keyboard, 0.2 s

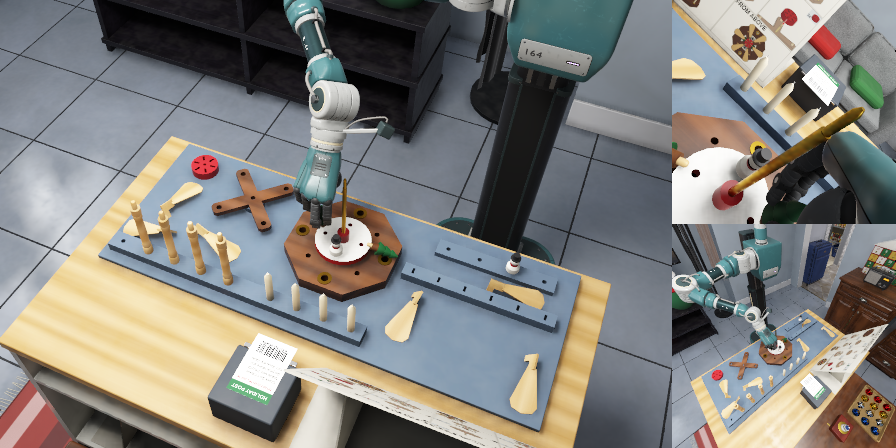R -11 1037 866, -2 100 1, -25 0 -97, 13, tips 14 31 124, 24 56 124, 6 61 126, -10 43 56, -22 42 51. Base. Camera 1948, 1 78 63, 100 -1 0

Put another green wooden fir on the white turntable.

> d1 f2 x13
